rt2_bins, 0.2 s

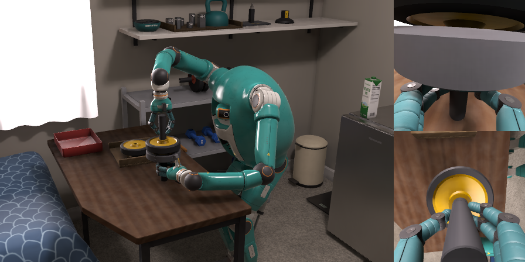R 501 126 233, -2 1 -100, -100 6 2, 22, tips 0 -19 145, 12 22 146, -12 18 146. L 498 132 73, 11 -99 -9, -99 -11 1, 25, tips 0 22 145, 12 -20 146, -12 -21 146. Base. Camera 1175 1773 893, -43 -84 -35, -89 45 1

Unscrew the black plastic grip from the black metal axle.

0 128 128 128 129 127 213 239 128 128 128 128 128 128 128 128 128 128 128 128 128 128 128 234 128 128 128 128 128 128 128 128 128 128 128 128
